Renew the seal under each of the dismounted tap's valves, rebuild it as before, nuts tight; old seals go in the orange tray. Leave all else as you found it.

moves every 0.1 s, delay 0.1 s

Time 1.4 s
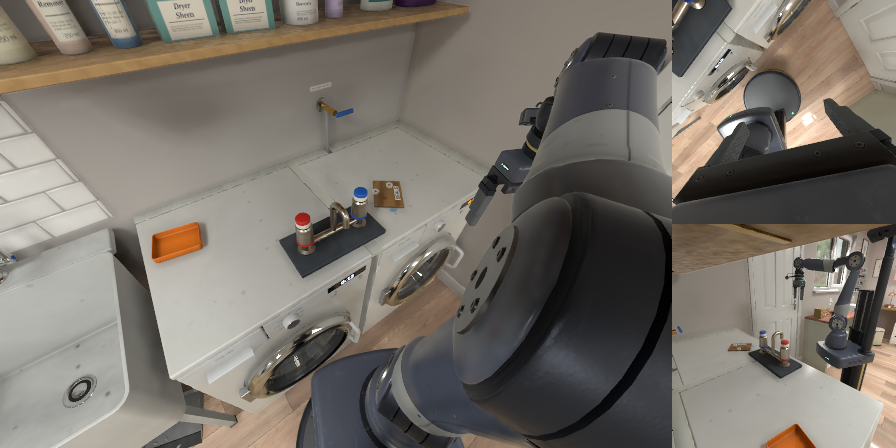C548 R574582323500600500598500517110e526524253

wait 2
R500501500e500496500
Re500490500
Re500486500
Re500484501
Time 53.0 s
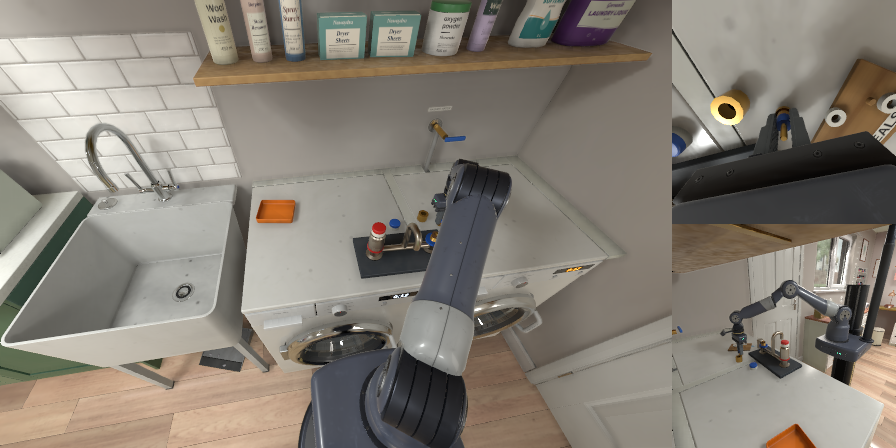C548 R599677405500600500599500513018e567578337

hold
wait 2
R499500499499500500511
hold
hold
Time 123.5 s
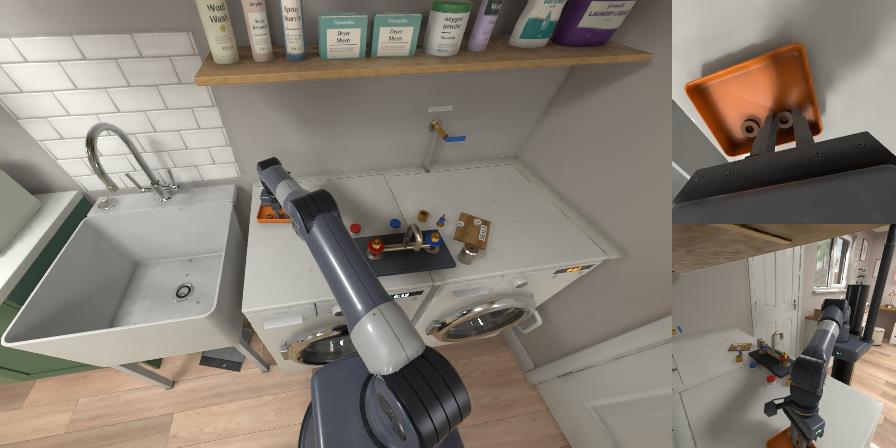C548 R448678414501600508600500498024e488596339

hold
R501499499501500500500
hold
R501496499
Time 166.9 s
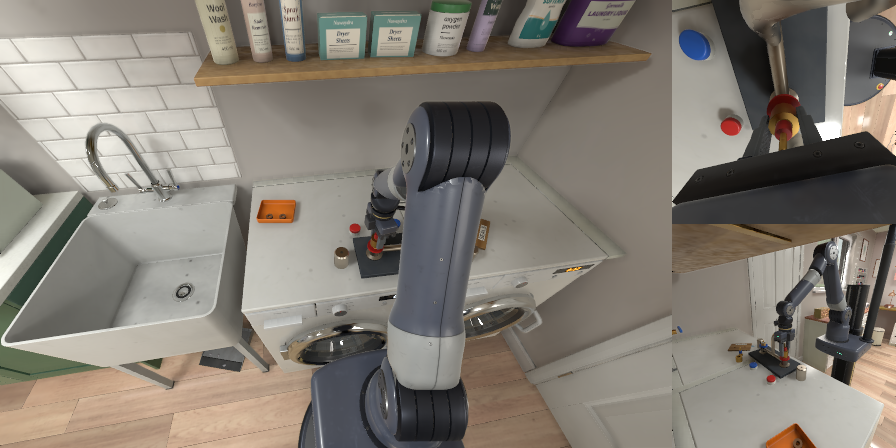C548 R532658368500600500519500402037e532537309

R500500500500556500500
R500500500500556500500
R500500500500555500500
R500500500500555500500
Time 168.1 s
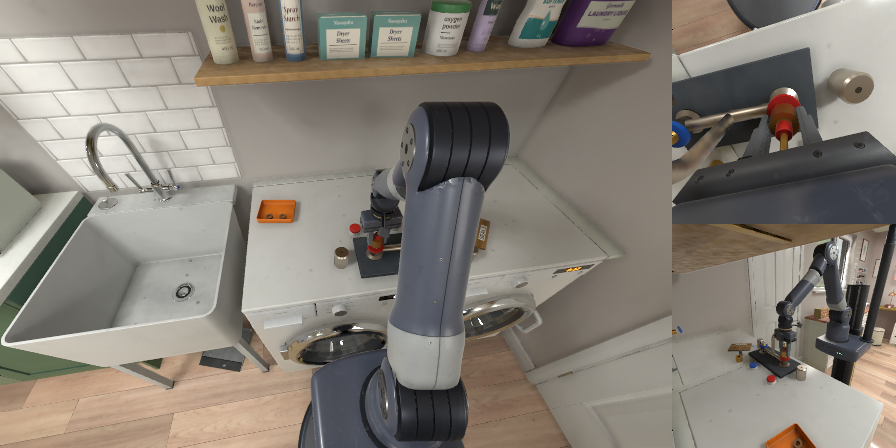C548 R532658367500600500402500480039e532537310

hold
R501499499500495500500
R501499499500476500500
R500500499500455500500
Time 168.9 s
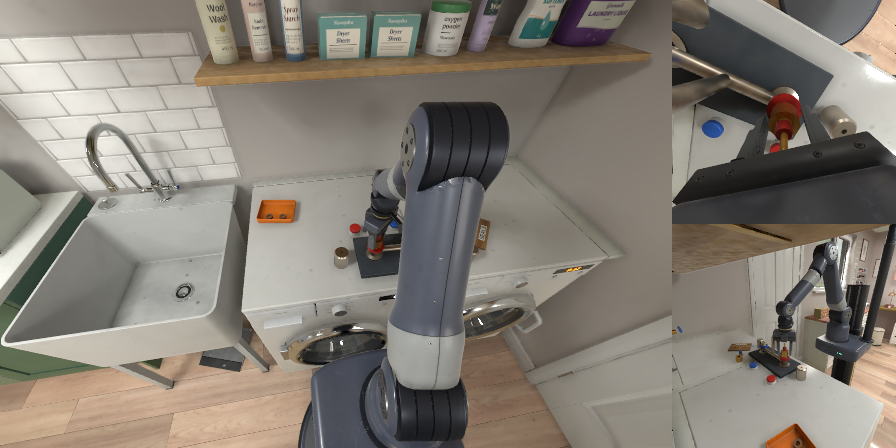C548 R532658368500600500445500416049e532537310

R500499499500442500500
R500500499500443500500
R500500499500443500500
R501500500500444500500
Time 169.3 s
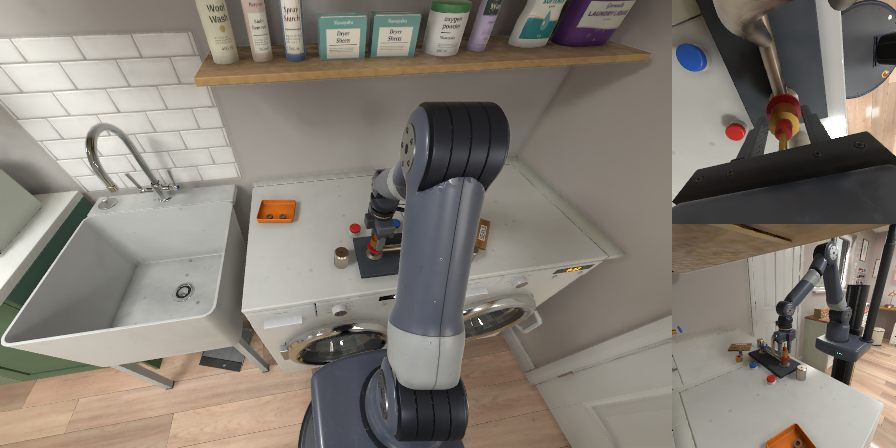C548 R532658367500600500527500404049e532537309

R501499500500444500500
R500499499500443500500
R500499499500443500500
R500500499500442500500
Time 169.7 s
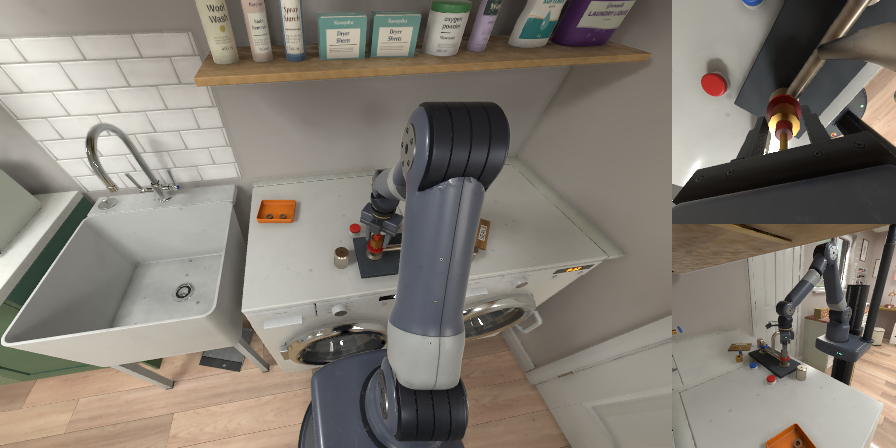C548 R532658367500600500590500457049e532537309

R501500500500442500500
R501500500500443500500
R500499499500444500500
R500499499500444500500
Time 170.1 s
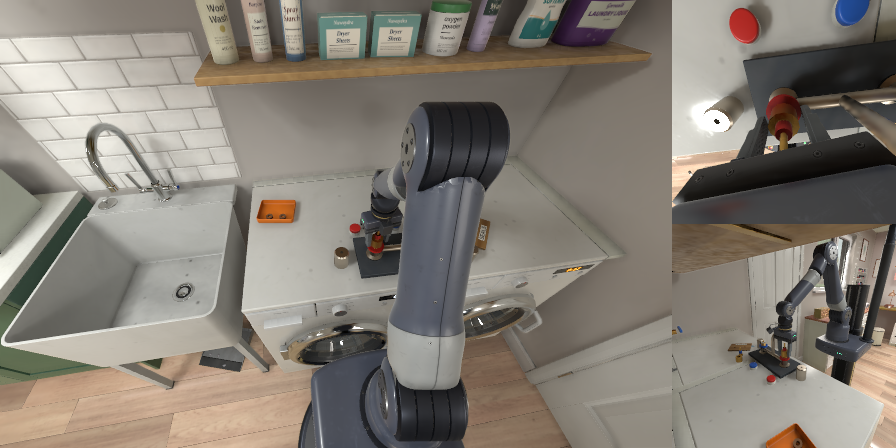C548 R532658368500600500591500541049e532537310

R500499499500443500500
R500500500500442500500
R500500499500444500500
R501500499500448500478
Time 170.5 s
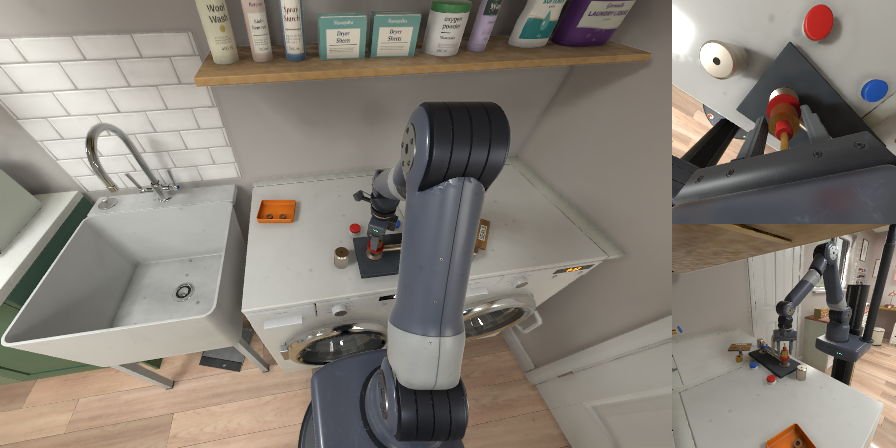C548 R532658368500600500529500596049e532537310

R501499499500467500500
R500499500500487500500
hold
R500499500500504500500
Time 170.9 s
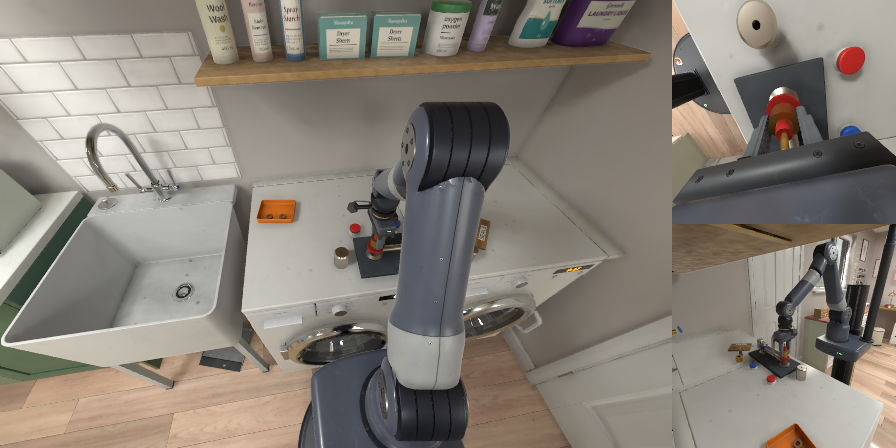C548 R532658367500600500479500598037e532537310

R500499500500524500500
R500499500500546500500
R500499500500555500500
R500499500500557500500
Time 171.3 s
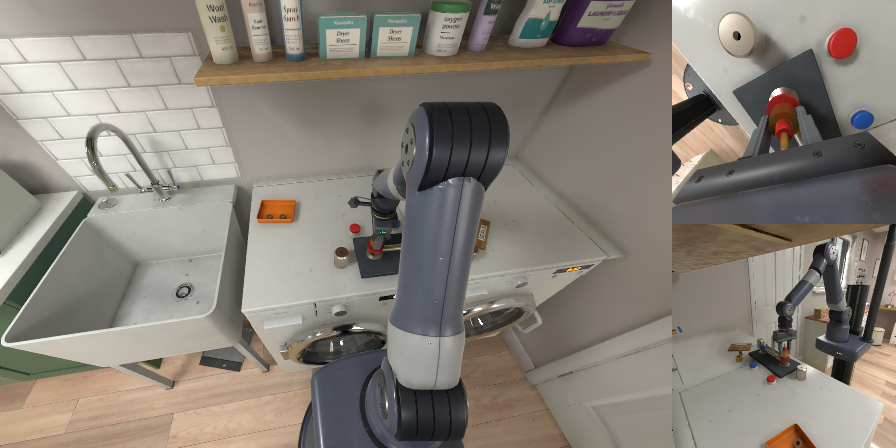C548 R532658367500600500513500599037e532537310

R500499500500558500500
R500499500500558500500
R500499500500557500500
R500499500500557500500
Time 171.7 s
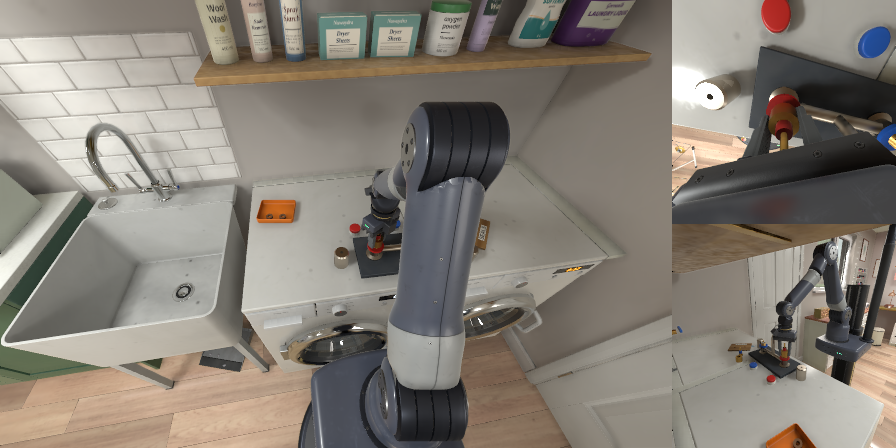C548 R532658367500600500584500555037e532537310

R500499500500557500500
R500499500500557500500
R500499500500557500500
R500499500500558500500
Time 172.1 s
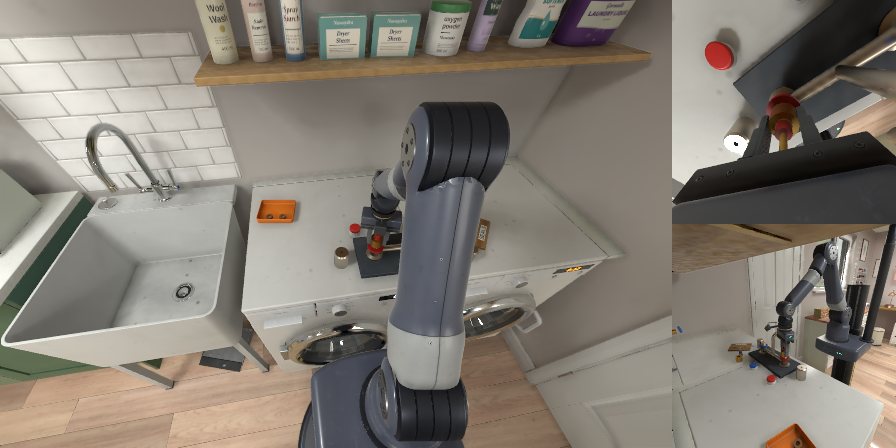C548 R532658367500600500596500473037e532537310

R500499500500557500500
R500499500500557500500
R500499500500557500500
R500499500500557500500
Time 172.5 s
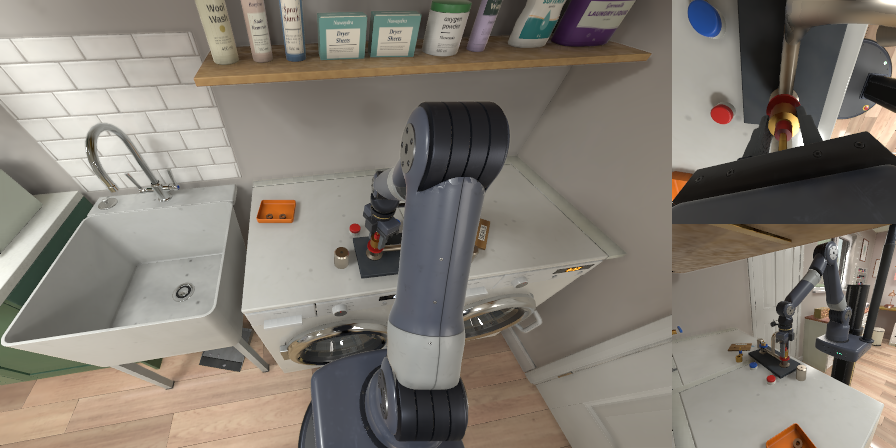C548 R532658367500600500542500409037e532537310

R500499500500557500500
R500499500500557500500
R500499500500557500500
R500499500500557500500
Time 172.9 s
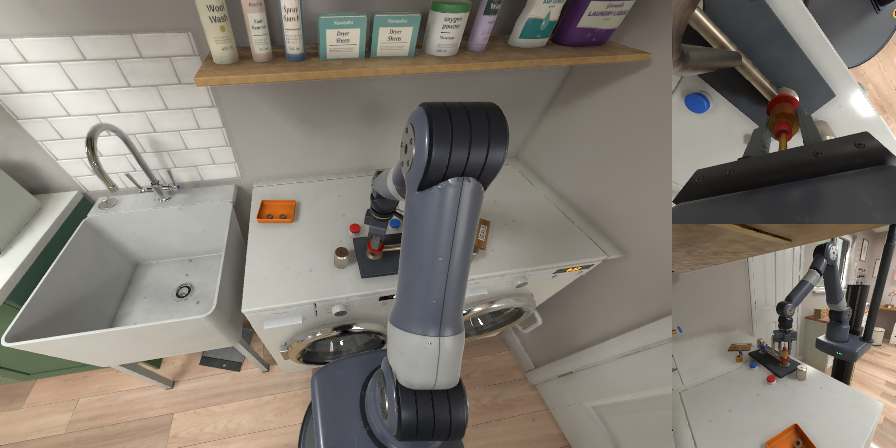C548 R532658367500600500459500409037e532537310

R500499500500557500500
R500499500500553500500
R500499500500533500500
R500499500500511500500
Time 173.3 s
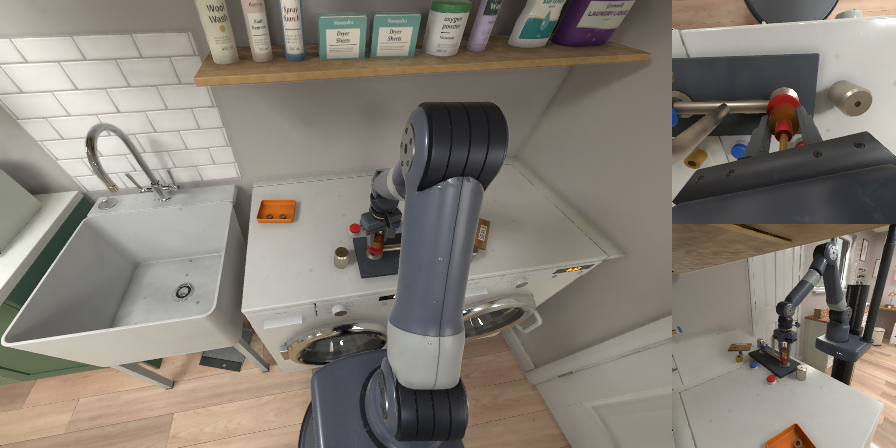C548 R532658367500600500405500469037e531538310

hold
hold
R500499500500500500512
hold
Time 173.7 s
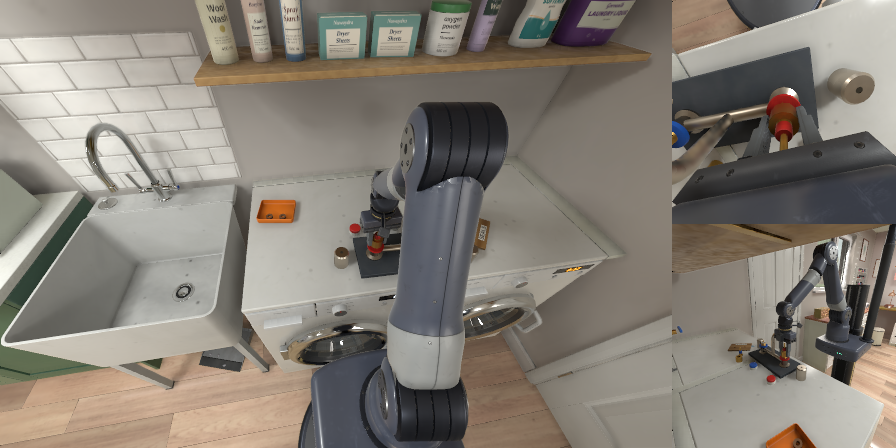C548 R532658367500600500402500479037e531538310

hold
hold
R501500499500495501500
R501500499500476501500
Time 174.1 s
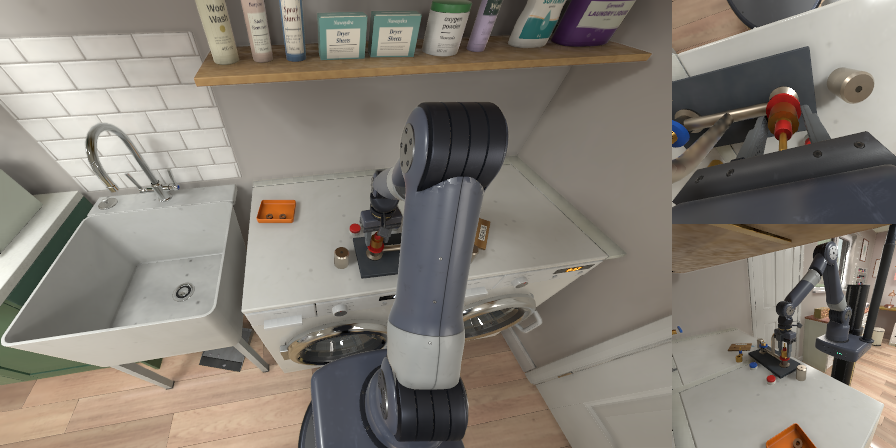C548 R532658368500600500402500479049e531538310

R501500499500455500500
R500500499500445500500
R500499499500444500500
R500499499500443500500
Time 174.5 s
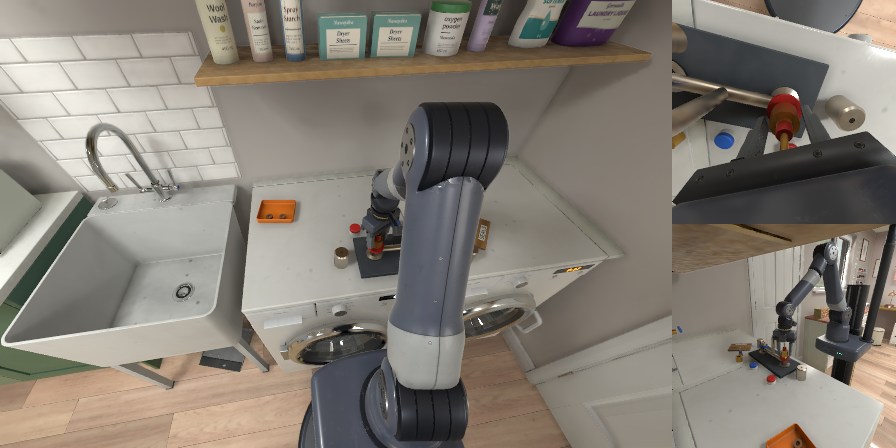C548 R532658368500600500429500430049e532538310

R500499499500443500500
R500500499500443500500
R501500499500443500500
R501499499500443500500
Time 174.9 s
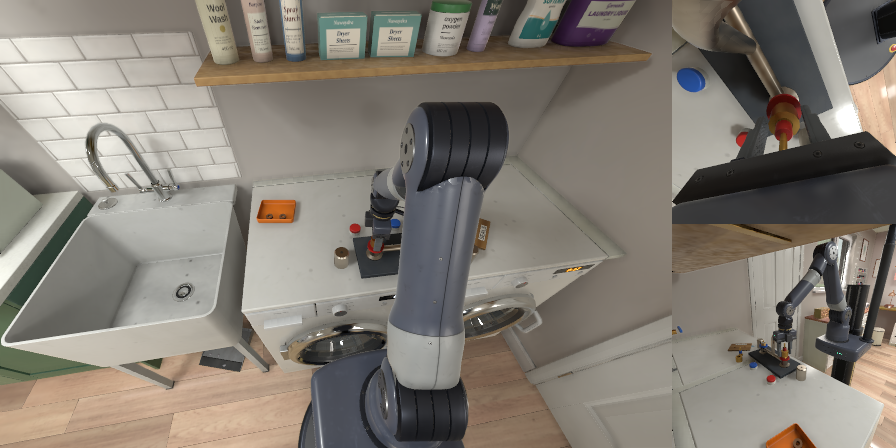C548 R532658367500600500506500400049e532538310

R501499500500443500500
R500500500500443500500
R500500500500444500500
R500499499500443500500
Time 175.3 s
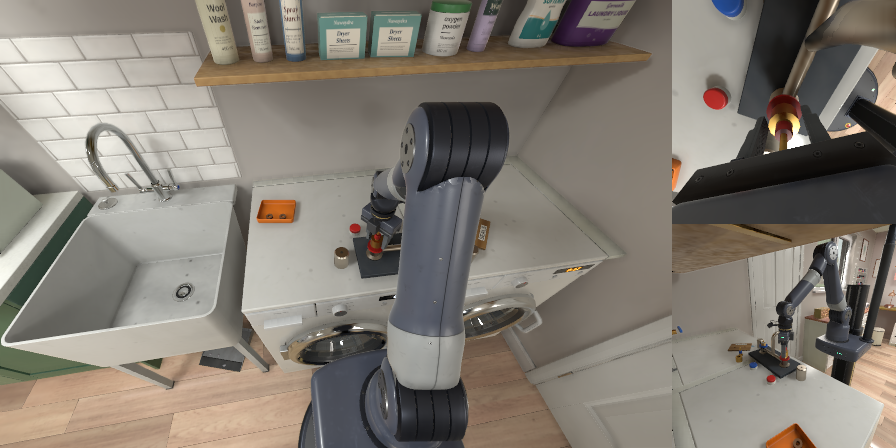C548 R532658368500600500579500439049e532538310

R500499499500442500500
R501500499500444500500
R501500499500444500500
R500499499500443500500
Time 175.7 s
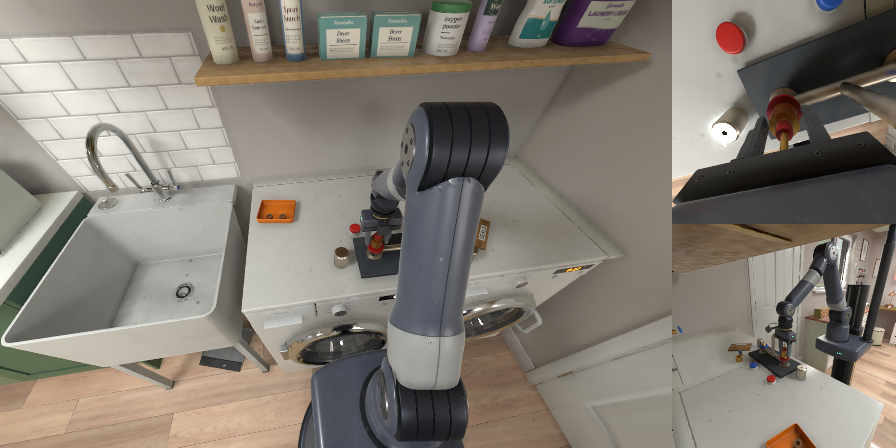C548 R532658367500600500598500520049e532537310

R500499500500442500500
R500499500500444500500
R501500499500443500500
R501500499500443500500
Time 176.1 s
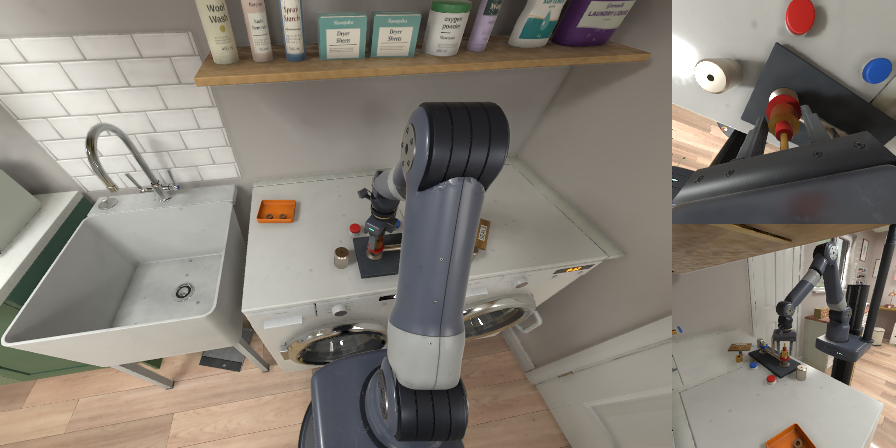C548 R532658368500600500549500587049e532537310

R500500499500447500477
R500499500500467500500
R500499500500488500500
hold
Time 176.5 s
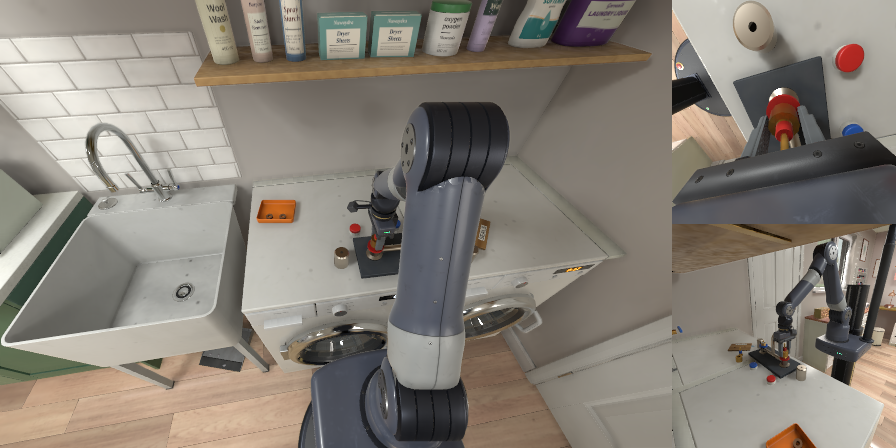C548 R532658367500600500481500598038e532538310

R501499500500504500500
R501499500500524500500
R501499500500545499500
R501499500500555499500
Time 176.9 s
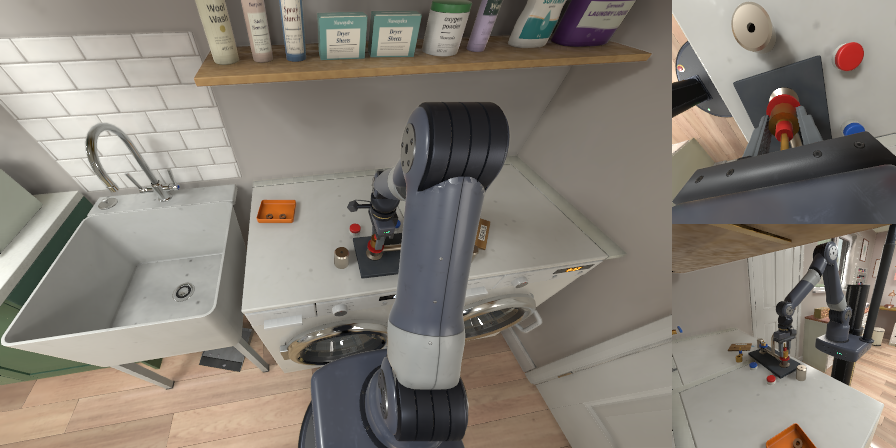C548 R532658367500600500493500600037e532538310

R501499500500558500500
R501499500500557500500
R501499500500556500500
R500499499500556500500
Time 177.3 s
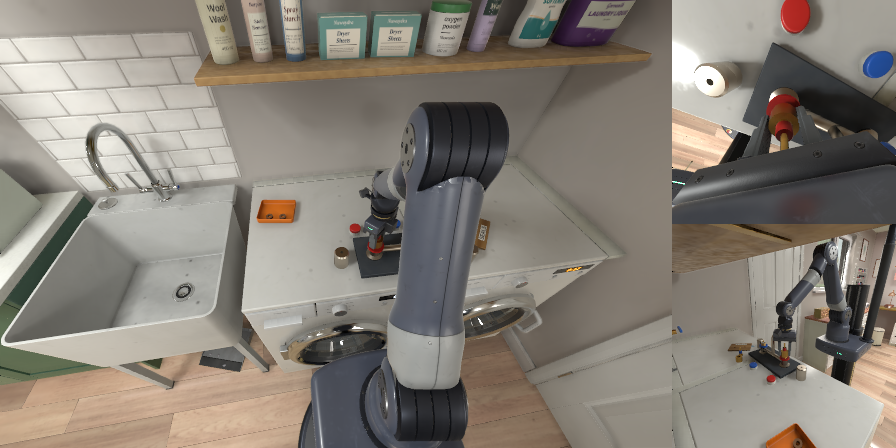C548 R532658367500600500570500571037e532538310

R500499499500557500500
R500499499500558500500
R500499499500557500500
R500499499500557500500
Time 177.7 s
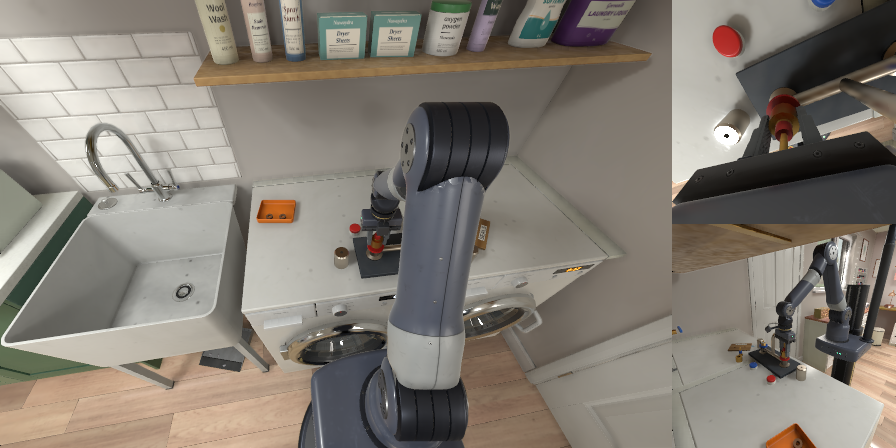C548 R532658367500600500600500494037e532538310

R500499499500557500500
R500499499500557500500
R500499499500556500500
R500499499500557500500
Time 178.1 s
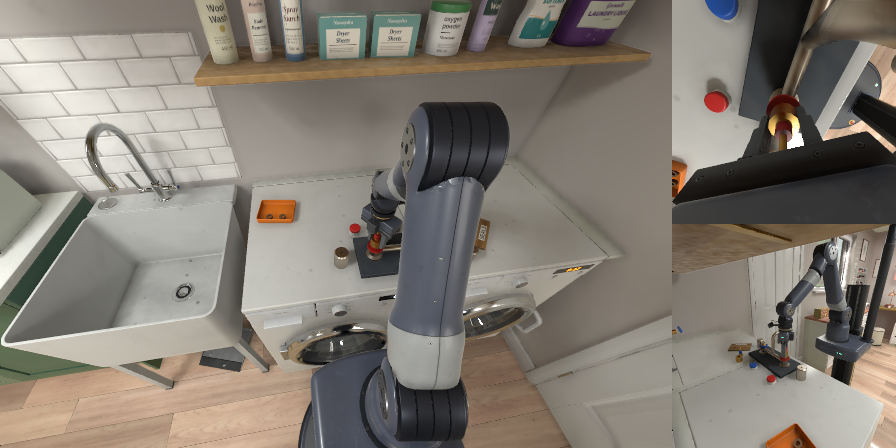C548 R532659367500600500561500421037e532538310

R500499500500557500500
R500499500500557500500
R500499500500557500500
R500499500500557500500
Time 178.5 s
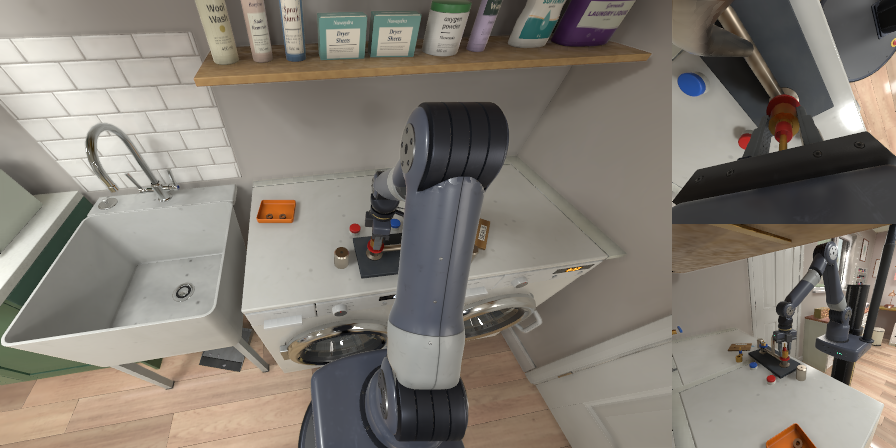C548 R532659367500600500480500402037e532538310

R500499500500557500500
R500499500500557500500
R500499500500553500500
R500499500500532500500
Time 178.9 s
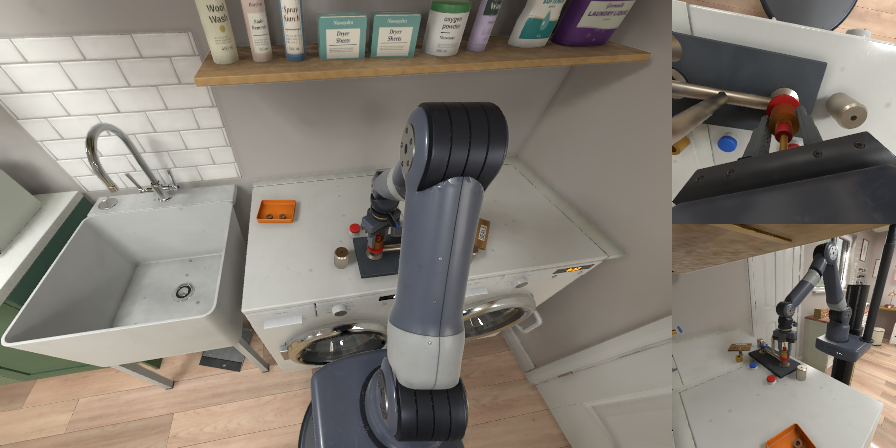C548 R532659367500600500412500452037e532538310

R500499500500512500500
hold
hold
R500499500500500500512
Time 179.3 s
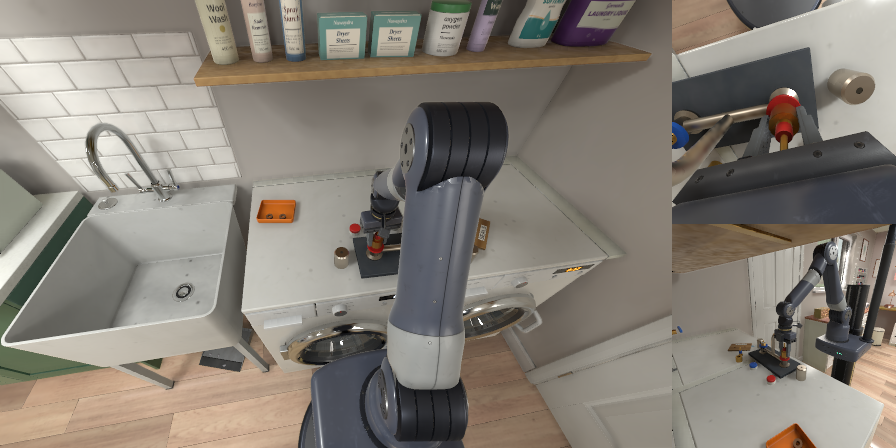C548 R532659367500600500402500479037e532538310

hold
hold
hold
R501500499500496500500
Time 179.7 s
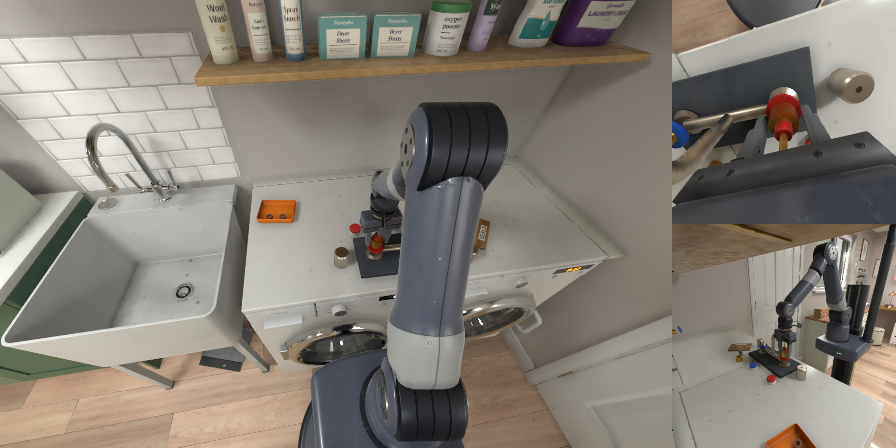C548 R532659368500600500402500479049e532538310

R501500499500476500500
R500500499500455500500
R500500499500447500500
R500499499500445500500
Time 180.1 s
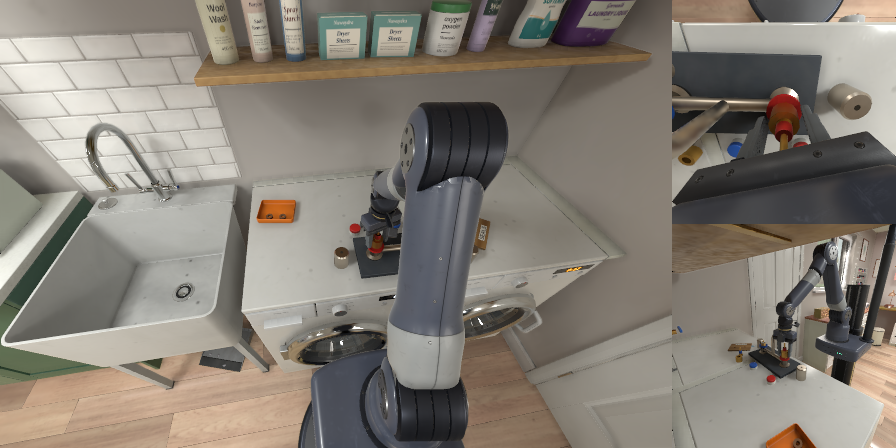C548 R532659367500600500415500447049e532538310

R501499499500444500500
R501499500500444500500
R501500500500444500500
R500500499500445500500
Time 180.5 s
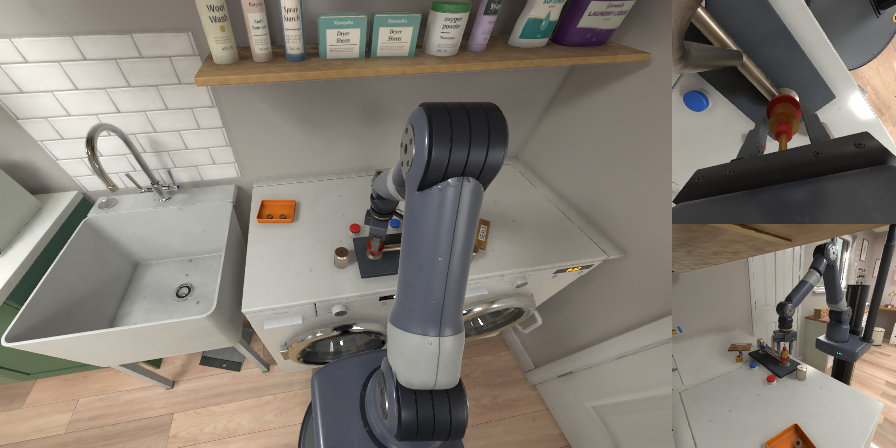C548 R532659367500600500482500402049e532538310

R500500499500444500500
R500499499500444500500
R500499500499444500500
R501499500499445500500
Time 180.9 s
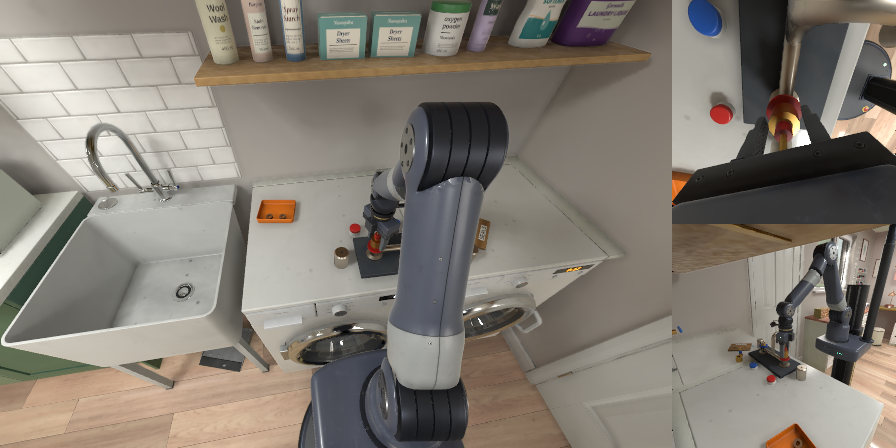C548 R532659367500600500561500421049e532538310

R501500499500445500500
R500500499500445500500
R500499499500444500500
R500499499500445500500
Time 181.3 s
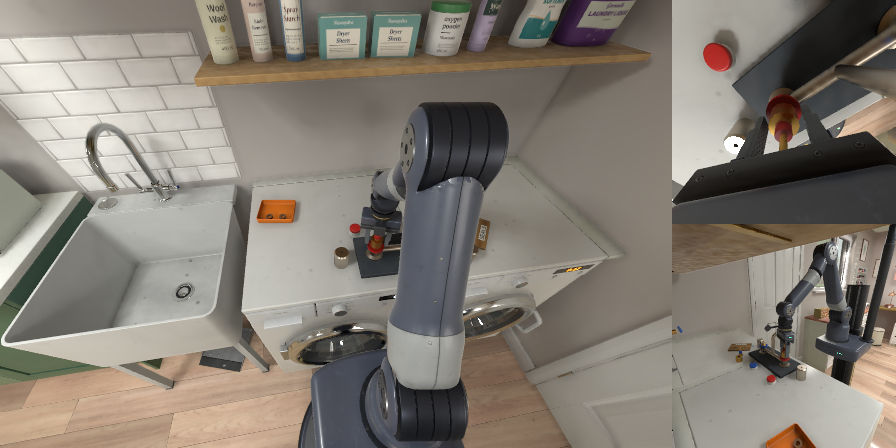C548 R532659367500600500600500492049e532538310

R501500499500444500500
R500500500500444500500
R500500500500444500500
R500499499500448500477
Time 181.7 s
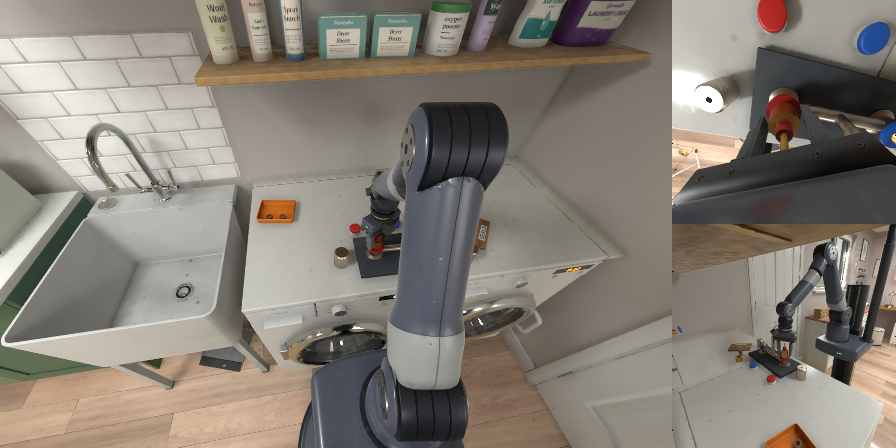C548 R532659367500600500573500569049e532538310

R501499499500467500500
R501499499500489500500
hold
R500500500500504500500
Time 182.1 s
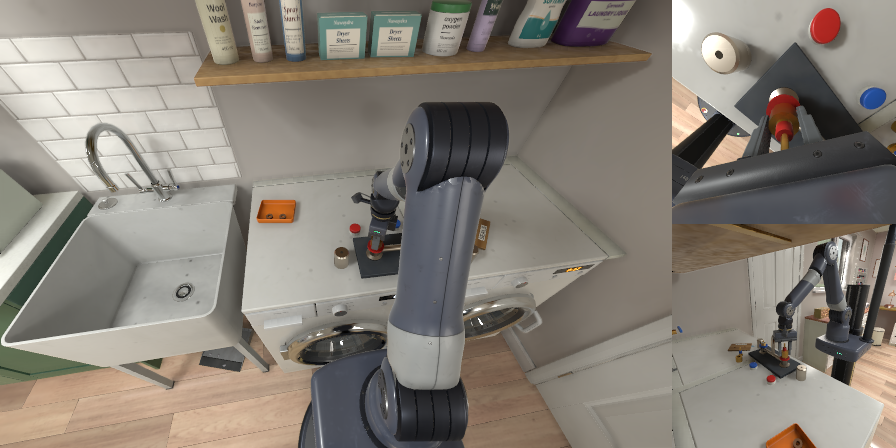C548 R532659367500600500531500595037e532538310

R500500500500523500500
R500500500500544500500
R501500500500554500500
R501500500500556500500
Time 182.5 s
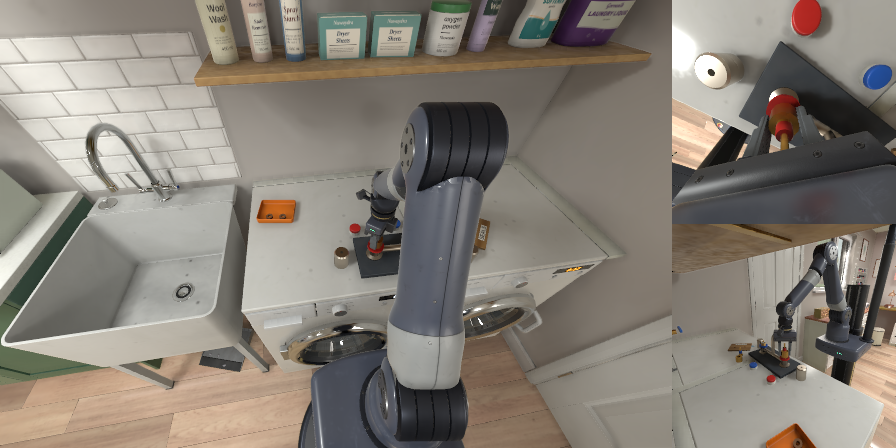C548 R532659367500600500561500580037e532538310

R500500499500556500500
R500500499500556500500
R500500499500556500500
R500500499500556500500
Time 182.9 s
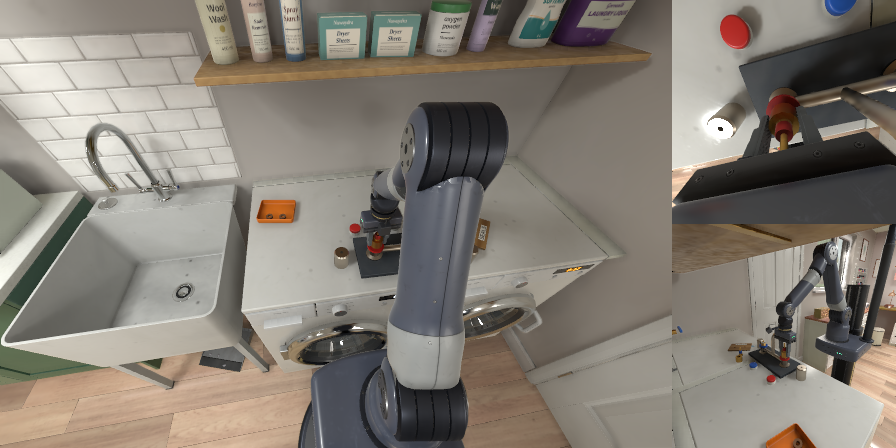C548 R532659367500600500600500508037e532538310

R500500499500556500500
R500500500500556500500
R500500500500556500500
R500500500500556500500
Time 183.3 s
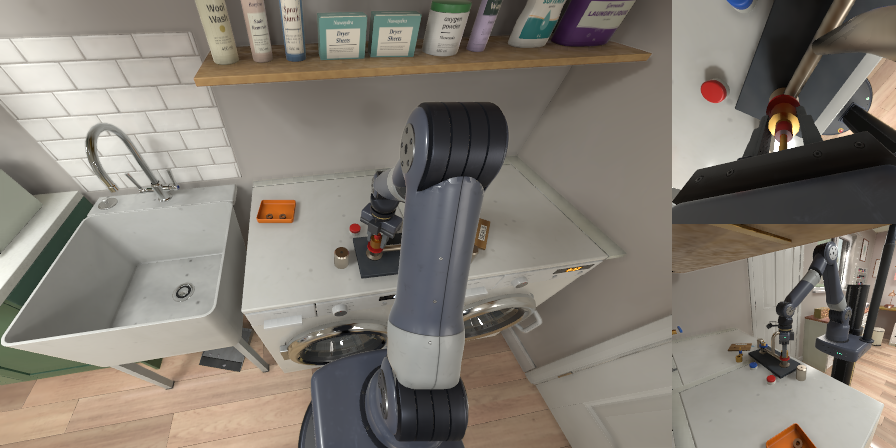C548 R532659367500600500573500432037e532538310

R500500500500556500500
R500500500500555500500
R500500500500550500500
R500500500500543500500
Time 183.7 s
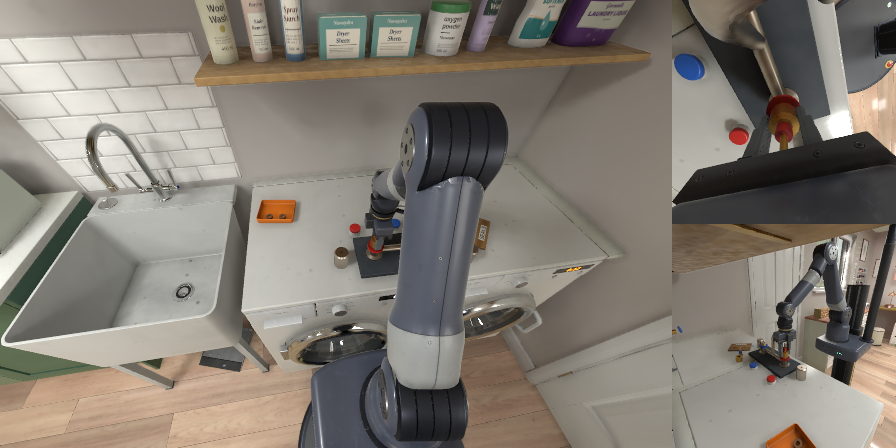C548 R532659367500600500498500400037e532538310

R500500500500535500500
R500500500500529500500
R500500500500523500500
R500500500500517500500
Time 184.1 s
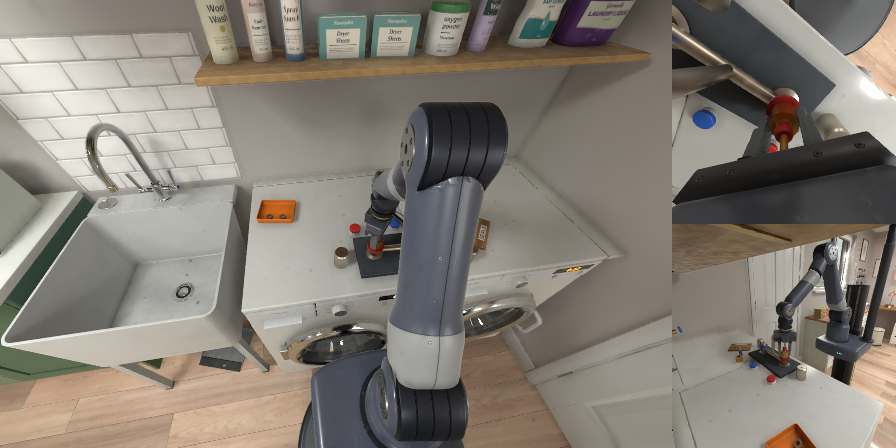C548 R532659367500600500446500416037e532538310

R500500500500509500500
hold
hold
R500500500500507500500
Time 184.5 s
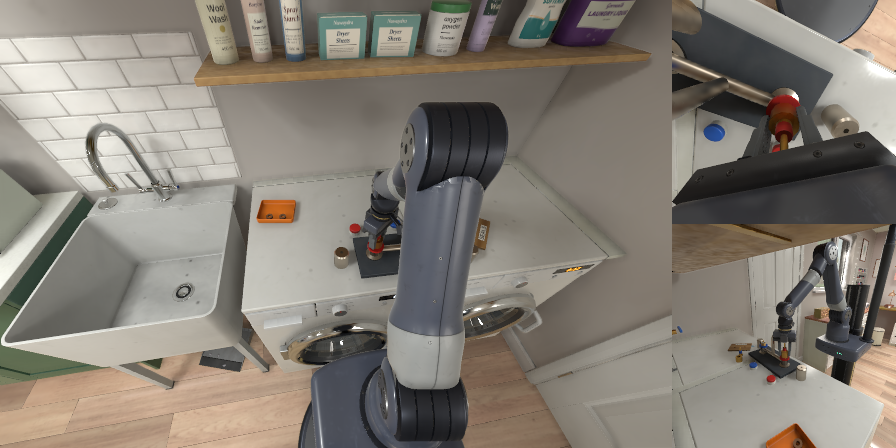C548 R532659367500600500433500425037e532538310

R500500500500513500500
R500500500500515500500
R500500500500515500500
R500500500500509500500
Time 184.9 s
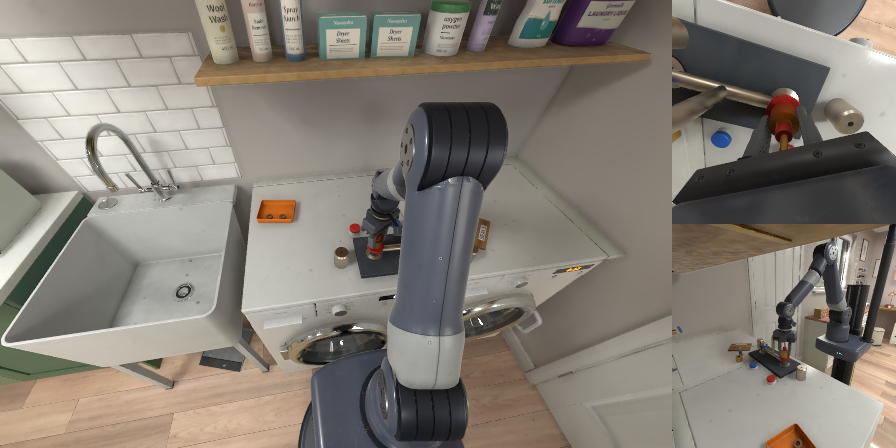C548 R532659367500600500423500437037e532538310

R500500500500503500500
hold
hold
R500500500500507500500
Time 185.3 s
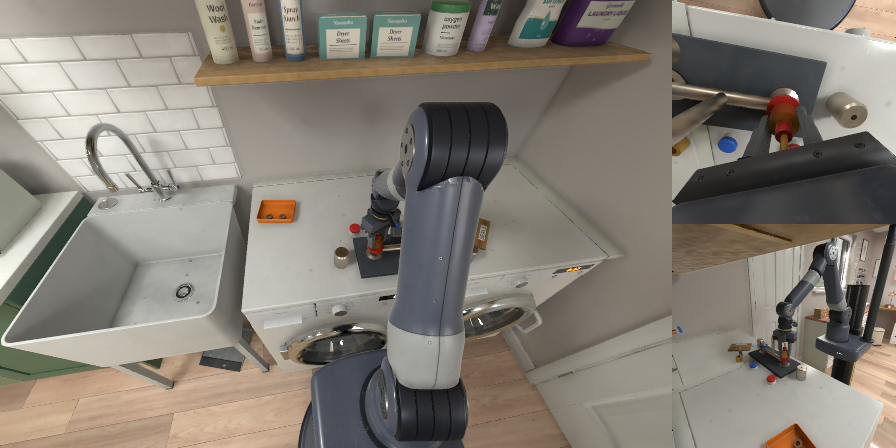C548 R532659367500600500417500443037e532538310

R500500500500513500500
R500500500500515500500
R500500500500515500500
R500500500500510500500
